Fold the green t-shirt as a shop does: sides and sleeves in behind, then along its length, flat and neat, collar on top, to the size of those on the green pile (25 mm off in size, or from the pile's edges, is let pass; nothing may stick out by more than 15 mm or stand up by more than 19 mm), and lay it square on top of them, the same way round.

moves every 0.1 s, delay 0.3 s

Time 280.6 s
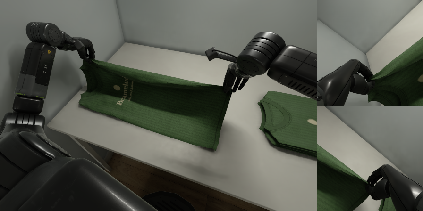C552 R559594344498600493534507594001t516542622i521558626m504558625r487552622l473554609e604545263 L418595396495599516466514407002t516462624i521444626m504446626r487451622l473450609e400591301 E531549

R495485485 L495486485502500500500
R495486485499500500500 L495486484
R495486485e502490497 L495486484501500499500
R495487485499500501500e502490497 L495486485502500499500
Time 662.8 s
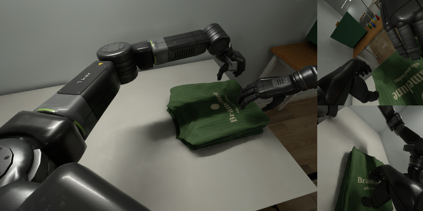C552 R581602329497599510402496517067t515506624i521588626m504588625r487589622l472591609e620549248 L570602372505599516403509476067t515494625i521412625m504412626r488411622l472410609e470559336 E529549

R489510493500488498500 L488509500497500503500m500499500
R490510494500489499500e494502509 L489509501497500503500
R492510494500490499500 L491509501
R494509495500492499500 L492510500499500502500
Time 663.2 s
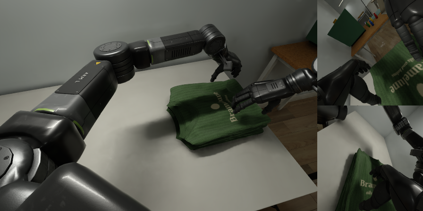C552 R577605326498600510400497504086t515496624i521598626m504597625r487597622l472597606e618551250 L566605372503599513403506477086t515504625i521403625m504403626r488402622l473405607e467559337 E529549

R494510496500493499500 L493510499499500502500
R495510496500495499500 L495510499
R496509497500497500500 L496509499
R497507498500497500500 L497507499500500501500
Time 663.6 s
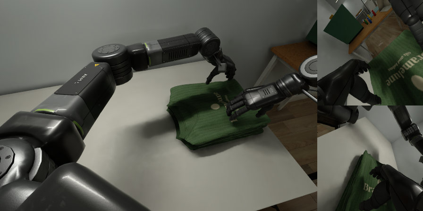C552 R574610324498600509400499491086t515496624i521598626m504597625r487598622l472597606e617552252 L563609373499599510403502477086t515504625i521403625m504403626r488402622l473405607e466561337 E529549

R498505498 L498505499
R499504498 L499504499
R499502499501499500500
hold
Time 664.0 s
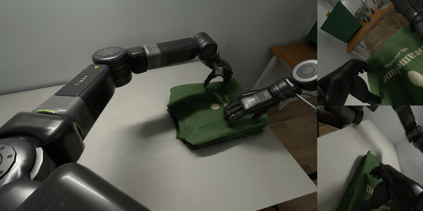C552 R573613323498600509401499485086t515496624i521598626m504597625r487598622l472597606e616554253 L561613373498600510403500477086t515504625i521403625m504403626r488402622l473405607e466562336 E529549

hold
hold
R500499499 L499499499
R500501499 L499501499
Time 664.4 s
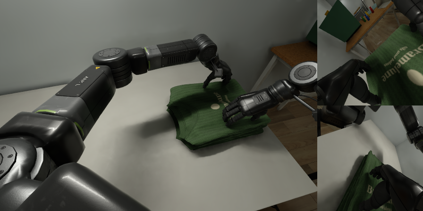C552 R573614323498599510401499484086t515496624i521598626m504597625r487598622l472597606e616554253 L561614373498600510403500477086t515504625i521403625m504403626r488402622l473405607e466563336 E529549

R500502499 L499502499
R499502499 L499503499
R499502499 L500502499
R500503499 L500502499
R500503499 L500502499
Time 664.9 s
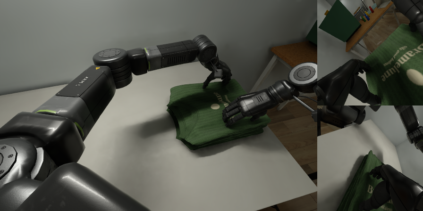C552 R573615323498599510401499484086t515496624i521598626m504597625r487598622l472597606e616555253 L561615373498600510403500477086t515504625i521403625m504403626r488402622l473405607e466563336 E529549

R500502499 L499502499
R499502499 L499502499
R499502499 L499502499
R499503499 L499503499
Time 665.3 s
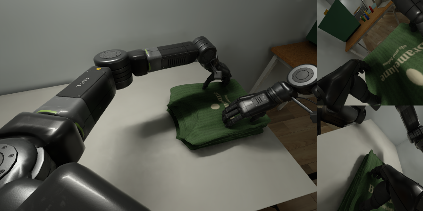C552 R573617323498599510401499484086t515496624i521598626m504597625r487598622l472597606e616556253 L561617373498600510403500477086t515504625i521403625m504403626r488402622l473405607e466564336 E529549

R500503499 L500503499
hold
R500500499500501500500
hold
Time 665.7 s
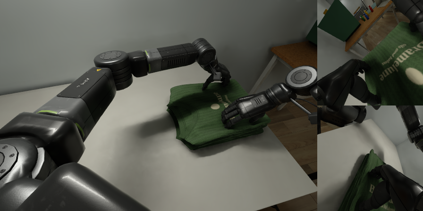C552 R573618323498600510401499484086t515496624i521598626m504597625r487598622l472597606e616557253 L561618373498600510403500477086t515504625i521403625m504403626r488402622l473405607e466565336 E529549

hold
Lm500499499
hold
hold
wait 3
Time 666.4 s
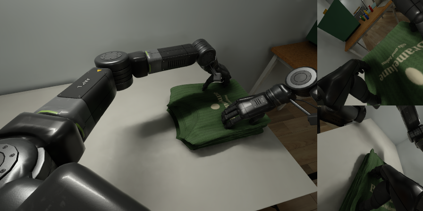C552 R573619323498600510401499485086t515496624i521598626m504597625r487598622l472597606e616557253 L561619373498600510403500477086t515504625i521403625m504402625r488402622l473405607e466565336 E529549

Lm500500501
hold
hold
R499499499 Lm500501500
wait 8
Lm501500500
hold
hold
hold
hold
Lm499500500
hold
Lm499499500
hold
hold
hold
hold
hold
hold
hold
L499500500m500501500
R499500499
R499500498500499499500 L499501500
R499500498 L499501500
R500500498
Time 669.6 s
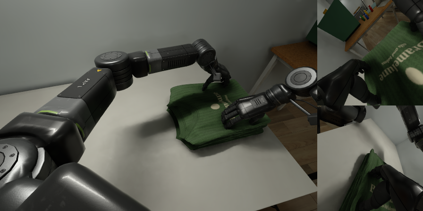C552 R573619323498600510401499485086t515496624i521598626m504597625r487598622l472597606e616557253 L561619373498600510403500477086t515504625i521403625m504402625r488402622l473405607e466565336 E529549

R500500498 L499500501m501500500
hold
R500499498 L499499501
R500499497 L498499501
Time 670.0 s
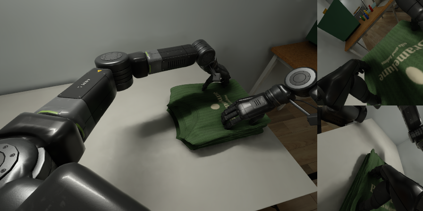C552 R573619323498600510401500484086t515496624i521598625m504597625r487598622l472597606e616557253 L561619373498599510403500477086t515504625i521403625m504403625r488402622l473405607e466565336 E529549

Ri500499500
R500499497 L499499501
L499499501m499500501
R500499497 L499499501
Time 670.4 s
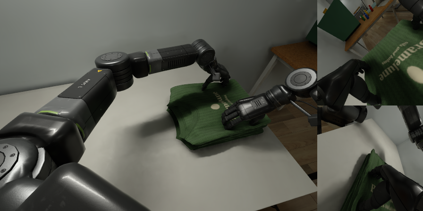C552 R573619322498600510401500484086t515496624i521598625m504597625r487598622l472597606e616557252 L561619374498600510403500477086t515504625i521402625m505403625r488402622l473405607e466565336 E529549

hold
hold
hold
Lt499500499m500500499
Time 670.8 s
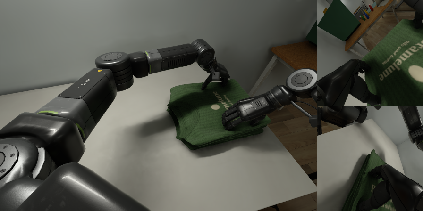C552 R573619321498600510401500484086t515496624i521597625m504597625r487598622l472597606e617557251 L561619374498600510403500477086t515504625i521402625m504402626r488402622l473405607e466565336 E529549

Ri501500500
hold
hold
hold
Lt499500501
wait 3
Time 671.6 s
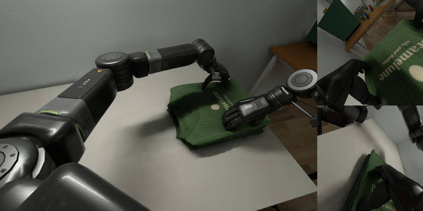C552 R574619321498600510401500484086t515496624i521597625m504597625r487598622l472597606e617557251 L561619374498600510403500477087t515504624i521402625m504402625r488402622l473405607e466565336 E529549

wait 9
R499498499 L499498500t500500499
R499496499 L499496500
R500494500 L499494500m500500501
R500492500500500501500 L500491499
R499490499e500494501 L500489499500501500500
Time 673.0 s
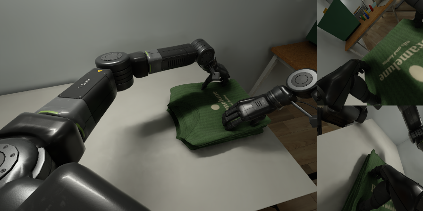C552 R573619321498600510401500484086t515496624i521597625m504597625r487598622l472597606e617557251 L561619374498600510403500477086t515504624i521402625m504402625r488402622l473405607e466565336 E529549

R499488499 L500487499t500500501m500500499
R500487499500501500500i499500500 L499486499m500500499
R499484498500502500500 L496483501499501500500
R498481497500503500500t500497500i500503500m500503500r500503500l500503499 L493480503t500502500i500497500m500497500r500497500l499495498
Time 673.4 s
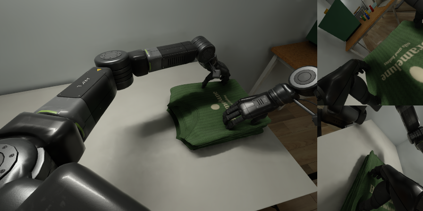C552 R573616321497600509401499484086t515496624i522597625m504597625r487598622l472597606e617555251 L561616375498600510403500477086t515504624i521403625m504402626r488402622l473405607e466564336 E529549

R497479496500503500500t500492499i500507499m500508500r500508500l500507496 L490479505499502500500t500508499i500492499m500492500r500492500l500493497e494488503
R497480495500504500500t500492499i500508499m500509500 L488480506m500492500l500493497
R497483494500504501500r500506500 L486484507499502500500r500494500l499494497
R496486495500505501500 L486489507499503500500l499496498
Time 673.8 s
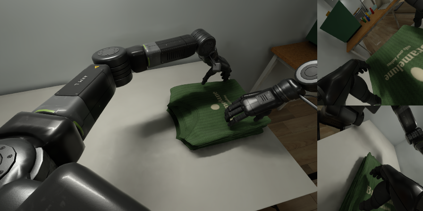C552 R573609321498600509401499488090t515495624i521599625m504599625r487599622l472599605e619552249 L559609376498600509402500479089t515505625i521400625m504401625r487400622l473403606e464560337 E529549

R496487495500505501500e504491494 L485492507499504500500m500499500
R496487494500505500500 L483492508499504500500
R496488493500505500500 L482492508499503500500
R496489493500505501500 L481493508498503499500
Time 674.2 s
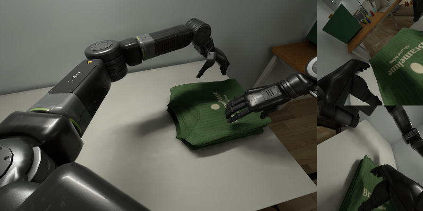C552 R572603319497600510400498494096t515488623i521606624m504606625r487607622l472604602e621548246 L554604379498600508402499482096t515512623i521394624m504394625r487393622l472396602e461558338 E529549

R496489494500505501500 L479494508498503500500
R495489493500504500500 L479494508499504500500
R495490493500505500500 L477494509499504500500
R495490492500505501500 L476494509498503500500
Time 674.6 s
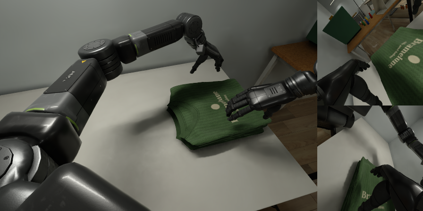C552 R571598317497599510400497501096t515488623i521606624m504607625r487607622l472604602e623546243 L547601382499600506401500487096t515512623i521394624m504394625r487393622l472396602e456558338 E529549

R495491492500505501500 L474495509498503500500
R495491491500505501500 L473495509499503500500
R494493491499505500500 L471496511499504500500e489497500
R494494491500505500500 L471496511498504500500e490496499
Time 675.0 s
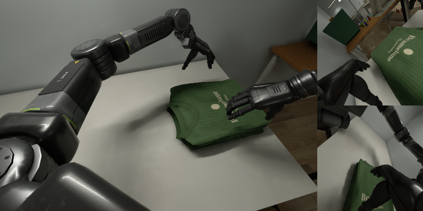C552 R569595314497599510400497508096t515488623i521606624m504607625r487607622l472604602e624544240 L538599386499600504400499492096t515512623i521395624m504394625r487393622l472396602e452558338 E529549

R494495491500504500500 L469496511498503500500
R494495490500504501500 L469497510499503500500
R494496491500504501500 L471497510499503500500
R495497492500504501500 L476498508499503500500
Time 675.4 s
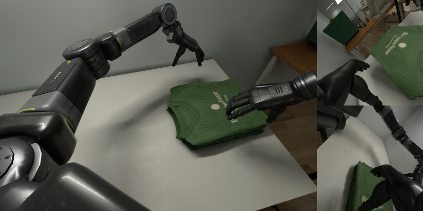C552 R567592311498599510401496515096t515488623i521606624m504607625r487607622l472604602e626542236 L526598390500600501400500497096t515512623i521395624m504394625r487393622l472396602e447557338 E529549

R496498494500503500500 L481499506
R498499495500502500500 L486499504499501500500
R499499497 L493499502
hold
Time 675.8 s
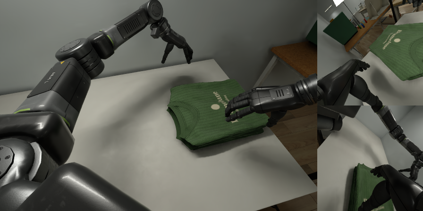C552 R565591308497600510402495520096t515488623i521606624m504607625r487607622l472604602e627542234 L515597394500600500400500501096t515512623i521395624m504394625r487393622l472396602e443557338 E529549

hold
hold
hold
hold
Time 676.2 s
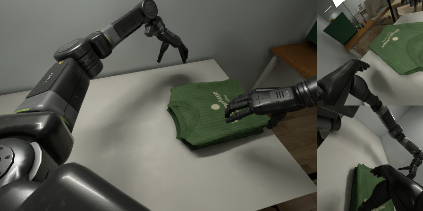C552 R564591307498600510402495521096t515488623i521606624m504607625r487607622l472604602e627541233 L513598395500600499400500502096t515512623i521395624m504394625r487393622l472396602e443557338 E529549

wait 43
R497500499500499500500t500510501i500491501m500494500r500494500l500496502 L501499496501500500500t500491501i500505501m500506500r500506500l500504502
R493502500500498500500t500516501i500485501m500489500r500489500l500492504 L503500492501499500500t500485501i500511501m500512500r500512500l501508504
R489504500500497500500t500515501i500485501m500488500r500489499l500492504e496497509 L504501488501498500500t500485501i500512501m500512500l501508504
R487505501500497499500t500513500i500488500m500488500r500490499e496498510 L506501486501497500500t500488500i500511500m500512500r500510499
R484505501500495499500t500513500i500488500m500488500r500489500l500493503e494500514 L507502483501496500500t500488500i500511500m500512500r500511500l500506503
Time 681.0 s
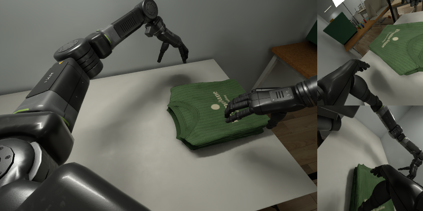C552 R564591307497600509402495520094t515493624i521601625m504604625r487603622l472602603e627542234 L513598395500600500400500502095t515507624i521398625m504397625r487396622l472398603e442557338 E529549

R482508501500494499500t500507500i500488500m500488500r500487500l500489503 L509503481502496500500t500488500i500511500m500512500r500511500l500507503
R481508502501494500500t500506500i500495500m500488500r500487500l500488503 L509503480502496500500t500494500i500511500m500512500r500512500l500508502
R482509502501494500500t500504500i500496500m500495500r500495500l500491501 L509504480502496500500t500496500i500504500m500505500r500505500l500510501
R483508502501494500500m500495500r500496500l500494500 L508504482502495500500t500498500i500504500m500504500r500505500l500505500e490500498
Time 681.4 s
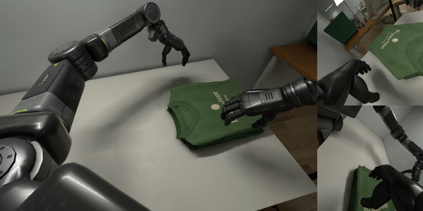C552 R558594308498600509401496515060t515511624i521583625m504588625r487589622l472593607e625542239 L516599389499600501400499497063t515490624i521413626m504413625r487411622l473406607e437559337 E529549

R484509501500494499500t500501500m500499500 L508504483502495500500t500495500i500503500m500501500r500503500l500506500e492499499
R486509501500494499500t501509499i500494499m500496499 L507505484502495500500t500501500i500502500m500502500r500502500l500502500e494500499
R486509501500494499500t500501500i500499500m500499500 L507505485502496500500t500495500i500504500m500502500r500502500l500503500
R487508500501494500500i500501500 L506506486502496500500t500501500i500500499m500501500
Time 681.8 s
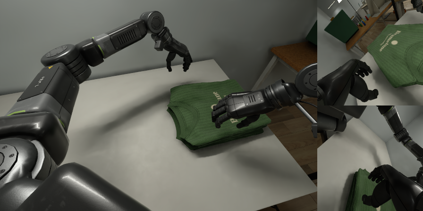C552 R551598309497599510400497506048t515515624i521578625m504579625r487580622l472581609e622544245 L519601382499600504400499491049t515485624i521421626m504421625r488419622l473416609e432559336 E529549

R489509500501494500500 L505506487501496500500
R490509500501494500500 L505506488501496500500i500498500
R491509501500495499500t500499500 L505506489502496500500
R492510500500495499500 L505507490
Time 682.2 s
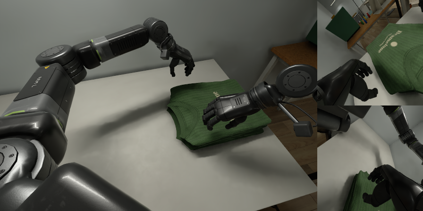C552 R545602310497600510400498498045t515517624i521577625m504578625r487579621l472580609e619546250 L522604377499600507401500485044t515482625i521424625m504423625r488422622l473419609e430560335 E529549

R493510500500496500500e494503508 L504507491501498500500
R494510500500497500500 L503508492501498500500
R495509500500497500500 L503508492
R495509499501497500500 L502508493501499500500
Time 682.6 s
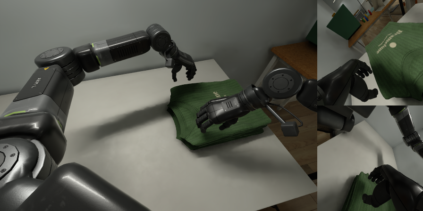C552 R542606310498600509400499490046t515516624i521577625m504578625r487579621l472580609e616548254 L524607373498600509402500480047t515484625i521422625m504423625r488422622l473420609e430561334 E529549

R497507499501498500500 L502506495
R498505499500498499500 L501505497500499500500
R499503499 L501503497500499500500
L500501498
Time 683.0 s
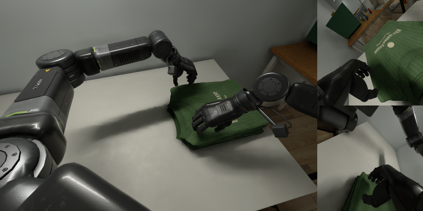C552 R539610311497599510401499486047t515516624i521577625m504578625r487579621l472580609e615550256 L525611371498599510402500478047t515484625i521422625m504423625r488422622l473420609e429563334 E529549

R500500499
hold
hold
hold
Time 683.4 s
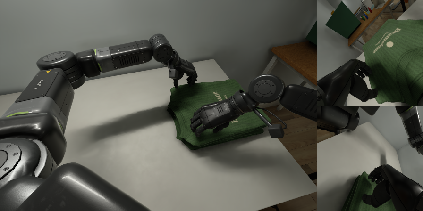C552 R539612311498600509401499485047t515516624i521577625m504578625r487579621l472580609e614551256 L525612370498599510403500477047t515484625i521422625m504423625r488422622l473420609e429563334 E529549

hold
R500501499 L501500499
R500502499 L501502499
R501503498 L500503498
R501503498 L500503498
R500504498 L500503499
R500504499 L501503499
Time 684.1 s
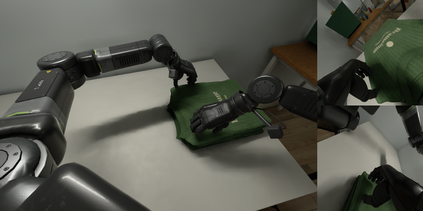C552 R539613311498600509401499485047t515516624i521577625m504578625r487579621l472580609e614551257 L525613370498599510403500477047t515484625i521422625m504423625r488422622l473420609e429563334 E529549

R500503499501500501500 L501503499
R501503499 L501503499
R501503499 L500503499
R501503499 L500503498
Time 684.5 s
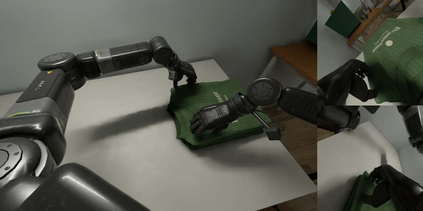C552 R539615311498600509401499485047t515516624i521577625m504578625r487579621l472580609e614553256 L525614370498599510403500477047t515484625i521422625m504423625r488422622l473420609e430564334 E529549

R500503499 L500503499500499501500
R500503499 L500503499
R500503499 L501503499
R500503499 L501503498
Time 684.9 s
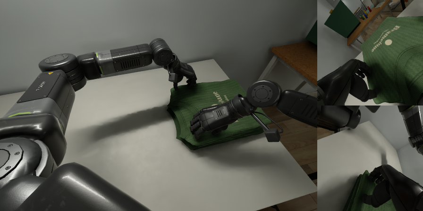C552 R539616311497599510401499485047t515516624i521577625m504578625r487579621l472580609e614554256 L525616370498599510403500477047t515484625i521422625m504423625r488422622l473420609e430565334 E529549

R500502499
hold
L500499499
hold
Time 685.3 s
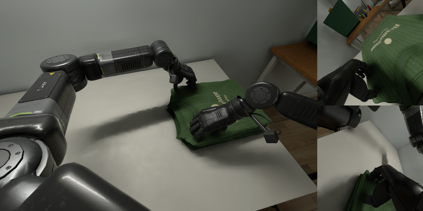C552 R539618311497599510401499485047t515516624i521577625m504578625r487579621l472580609e614555256 L525618370497599510403499476046t515484625i521422625m504423625r488422622l473420609e430566334 E529549

hold
hold
Li500501500
R501499499
hold
L501499499i501500500
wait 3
R501500499
R500501499 L500500498
R500502499500500499500 Li499499500
R500502499 L500501498
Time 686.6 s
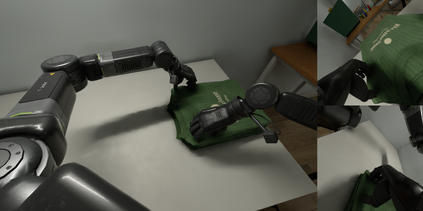C552 R539618311497599510401499485047t515516624i521578625m504578625r487579621l472580609e614555256 L525618370497599510403499476046t515484625i522423625m504423625r488422622l473420609e430566334 E529549

L500500498500499499500
R500500499500501500500 L500500498
L500499498
R500499500500501500500 L501499497501499500500
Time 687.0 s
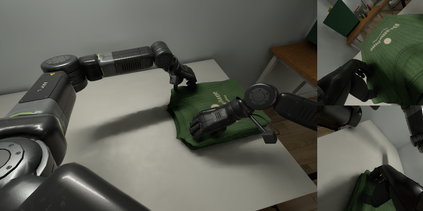C552 R539619311498599510401500485046t515516624i521578625m504578625r487579621l472580609e614555257 L525619370497599510403500476046t515484625i521422625m504423625r488422622l473420609e430566334 E529549

R500499501500501500500t500499500 L501499496501498500500
L501499496500498500500
R500499500500501500500 L501499496
R500499501 L501499496500499500500
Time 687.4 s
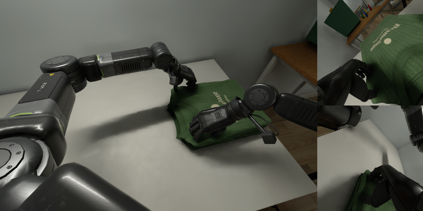C552 R539619311498600510401500486046t515516624i521578625m504578625r487579621l472580609e613555257 L525619369498599510403501475046t515484625i521422625m504423625r488422622l473420609e429566333 E529549

R500499501500501500500t499500500 L501499496500499500500i501500500
hold
hold
hold
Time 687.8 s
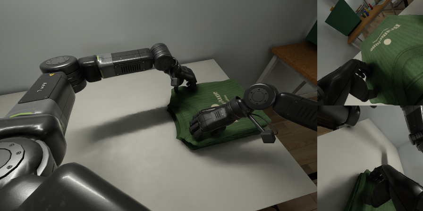C552 R539619312498600510401500487047t515516624i521578625m504578625r487579621l472580609e613555257 L526619368498599510404501473046t515484625i521422625m504423625r488422622l473420609e429566333 E529549

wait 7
Rt500500501
hold
hold
hold
Rt500500499
hold
hold
Li499500500
R500500499 L500500498
R500501499 L500501498501500499500
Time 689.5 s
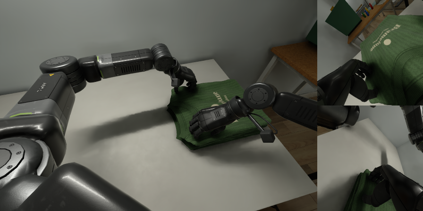C552 R539619312498600510401499488047t515516624i521578625m504578625r487579621l472580609e613555257 L526619368498599510404501472046t515484625i521422625m504423625r488422622l473420609e429566333 E529549

R500501498501500499500 L500501499501500498500e498498500
R500501498 L500501499
R500501499501500499500 L500501499500500498500i501499500
R500502499500500499500e499496502 L500502498500500498500
R500502499500500499500 L500502499501499498500
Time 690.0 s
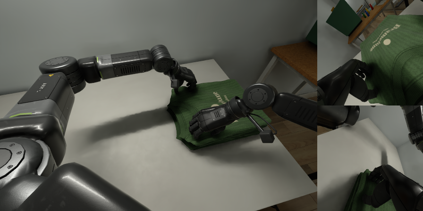C552 R539619312499599510401500488047t515516624i521577625m504578625r487579621l472580609e613555257 L526619368500599511404503472046t515484625i520422625m504423625r488422622l473420609e429566333 E529549

R500501499501500499500 L500502499501499498500
R500499499500500500500 L500498499500500500500
hold
Rt501501501 Lt500501500
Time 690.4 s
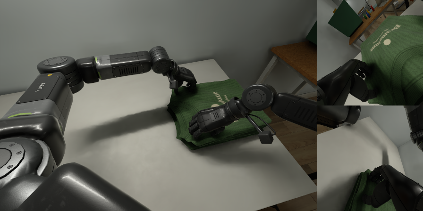C552 R539620312500599510401502488047t515516624i521577625m504578625r487579621l472580609e613554258 L526620368502599511404505472046t515484624i521422625m504423625r488422622l473420609e428566333 E529549

hold
Ri501501501 Li501500500
Rt500501500
hold
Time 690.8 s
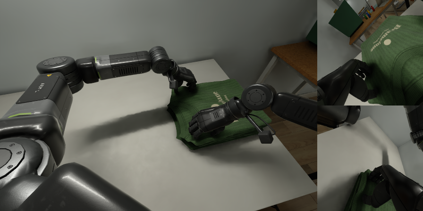C552 R539620312500599510401502488047t515516625i521577625m504578625r487579621l472580609e613554258 L526619368502599511404505472047t515484624i521422625m504423625r488422622l473420609e427566333 E529549

Ri500501500
L501499498500499500500
R500500500501501500500t500501499 L501499497500498499500i499500500
Lt501500500
R500499500500501499500 L500500497
R500499500 L500499497500499500500
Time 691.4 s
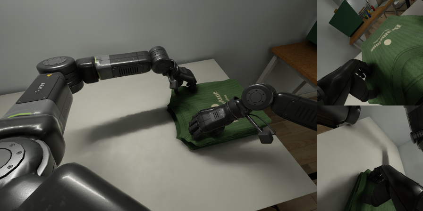C552 R539620312500599511401502488047t515516625i521578626m504578625r487579621l472580609e613554258 L526619367502599511405505471047t515484624i521422625m504423625r488422622l473420609e427566333 E529549

Ri500501499 L501499497500498499500i500501501
R500500500 L501499497
R500500500501501500500t499500500i500500499 L501500497i501501500
L500500497500499500500
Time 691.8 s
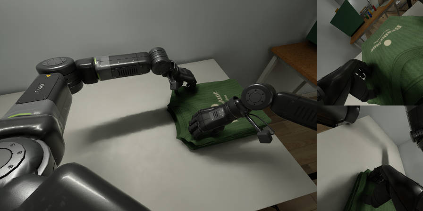C552 R539620313501599510401503489047t515516624i521578626m504578625r487579621l472580609e613553258 L526619367503599511405506469047t515484624i520422625m504423625r488422622l473420609e427566333 E529549

R500499500
Ri499500501 L500499498500499500500
hold
hold
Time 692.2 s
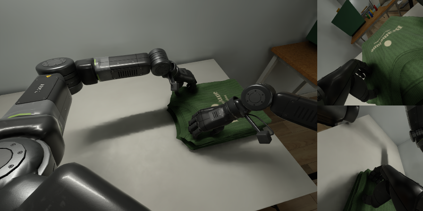C552 R539620313502599511401503490047t515516624i521578625m504578625r487579621l472580609e613553258 L526620366503599511406507468047t515484624i521423625m504423625r488422622l473420609e427567332 E529549

Ri500499500 Li500499500
Rt499500501
hold
hold
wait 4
